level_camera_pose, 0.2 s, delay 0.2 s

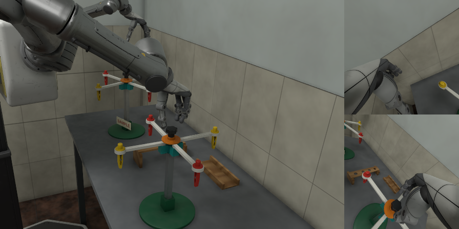R 17 372 841, 0 100 0, 70 0 71, 51, tips 13 18 134, 26 84 136, 7 85 136, -11 43 71. L -162 274 1638, 0 100 0, -80 0 -60, 104, tips 9 10 133, 25 -112 135, 7 -113 135, -11 -113 131. Base. Camera 705, 2 39 92, 100 -5 0
R504593460500600500570500571051t500500500i500500500m500500500r500500500 L459568660500600500420500440104t500500500i500500500m500500500r500500500 B500500500

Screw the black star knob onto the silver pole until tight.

R504578460500600500570500571055t500498500i500502500m500502500
